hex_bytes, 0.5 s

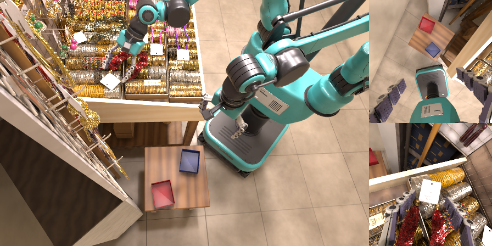R -195 718 543, -48 79 -39, -83 -28 48, 74. L 172 631 301, 0 100 0, -76 0 65, 116. Camera 1617, 9 90 42, 99 -10 0

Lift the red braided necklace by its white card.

7A37FF8E17F77FD7FD5CB800800800800800800000
